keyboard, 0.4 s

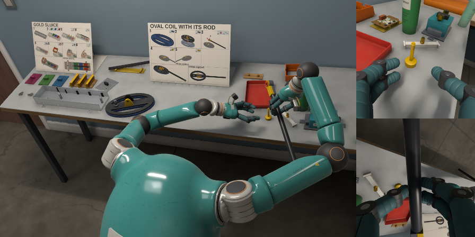R 220 1053 1072, -37 91 21, -92 -32 -21, 12, tips 0 -16 144, 12 13 146, -12 13 146. L 141 1175 1195, 90 42 12, 17 -9 -98, 47, tips 0 33 145, 12 -31 147, -12 -31 146. Base. Camera 1234, -11 69 72, 99 16 0

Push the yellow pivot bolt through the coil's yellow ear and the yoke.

R> a17 f2 s5 i1 q16 l5 x11 L> d4 f10 w14 i5 q2 l4 x1
